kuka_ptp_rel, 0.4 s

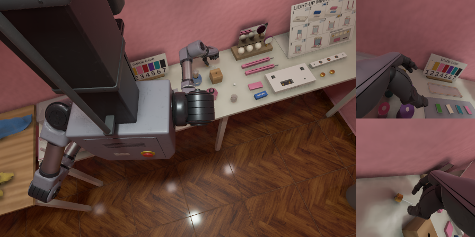R joints 25 -6 75 -36 -75 38, 592 -311 72, -8 -14 -99, 79 -61 3, 19, tips 15 23 124, 23 70 125, 5 44 75, -11 40 66, -27 38 59. L joints -49 29 138 11 -23 76, 319 252 142, 41 -71 -57, -87 -50 0, 80, tips 15 1 124, 25 -94 126, 5 -95 125, -11 -40 66, -27 -38 60. Torso joints 443. Base. Camera -303 -213 1148, 43 8 -90, 0 -100 -9

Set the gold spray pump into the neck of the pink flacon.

R: PTP_REL {A1 2.39, A2 -0.05, A3 -5.97, A4 -1.95, A5 2.60, A6 0.76}
R: GRIP(18.7)
L: GRIP(80.5)
